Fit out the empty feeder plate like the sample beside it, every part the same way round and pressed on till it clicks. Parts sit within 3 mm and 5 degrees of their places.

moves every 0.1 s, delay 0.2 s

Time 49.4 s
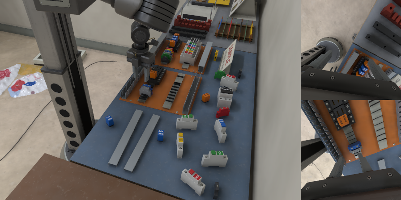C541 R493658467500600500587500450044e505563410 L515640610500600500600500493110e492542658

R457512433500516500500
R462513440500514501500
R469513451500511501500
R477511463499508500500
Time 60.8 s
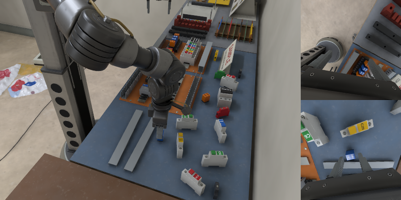C541 R513671400500600500484500401044e473563371 L515640610500600500600500493110e492542658

R500507500
hold
R500500500
hold
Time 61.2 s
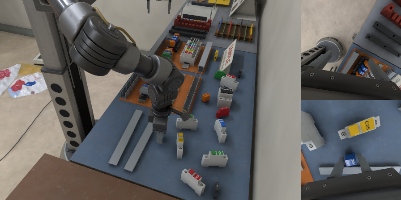C541 R513677400500600500484500401034e474567373 L515640610500600500600500493110e492542658

hold
R500498500
R500489501500499500500
R500477503500498500500
R499459512501495500500e501475493
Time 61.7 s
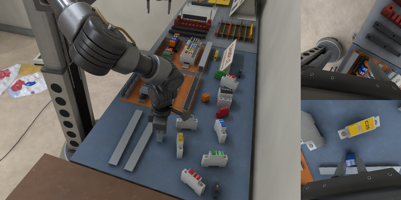C541 R513676400500600499484500401027e474567373 L515640610500600500600500493110e492542658

R498448522500491501500e507467496
R499453537500485501500
R499468550500480501500
R498485565500474501500
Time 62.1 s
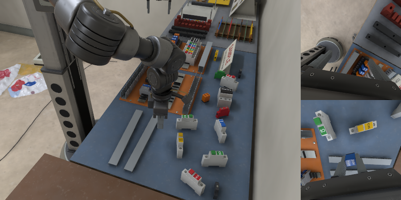C541 R513660406501600500493500400027e474559371 L515640610500600500600500493110e492542658

R498494575500469500500
R498499583500466500500e549505552
R498500587500465500500e550506562
R498500587500465501500e547506570
